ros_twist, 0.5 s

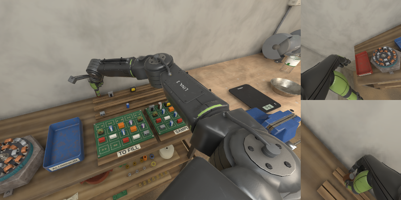R 711 -209 64, 0 -1 -100, 99 -10 0, 8, tips 15 31 124, 15 64 125, 6 43 71, -10 40 63, -21 39 57. L 462 372 330, 0 0 -100, -100 0 0, 96, tips 15 12 123, 21 -106 124, 4 -106 125, -13 -107 122, -28 -104 102. Base. Head -42 43. Camera 86 -53 545, 54 -48 -69, -66 -75 0

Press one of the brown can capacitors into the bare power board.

right_twist: {linear: {x: -0.106, y: 0.021, z: 0.004}, angular: {x: 0.01, y: 0.01, z: 1.56}}
right_gripper: {position: 0.000}
right_thumb: {thumb_x: 0.000, thumb_y: 0.000, thumb_z: 0.000}
right_index: {index_x: 0.001, index_y: -0.002, index_z: -0.001}
right_middle: {middle_x: 0.000, middle_y: 0.000, middle_z: -0.009}
right_ring: {ring_x: 0.000, ring_y: 0.001, ring_z: -0.008}
right_little: {little_x: -0.001, little_y: 0.000, little_z: -0.004}
left_twist: {linear: {x: 0.000, y: -0.001, z: 0.001}, angular: {x: 0.00, y: 0.00, z: 0.00}}
left_gripper: {position: 0.096}
left_thumb: {thumb_x: 0.000, thumb_y: 0.000, thumb_z: 0.000}
left_index: {index_x: 0.000, index_y: 0.000, index_z: 0.000}
left_middle: {middle_x: 0.000, middle_y: 0.000, middle_z: 0.000}
left_ring: {ring_x: 0.000, ring_y: 0.000, ring_z: 0.000}
left_little: {little_x: 0.000, little_y: 0.000, little_z: 0.000}
cmd_vel: {linear: {x: 0.000, y: 0.000}, angular: {z: 0.000}}
head: {pan: 0.00, tilt: 0.00}
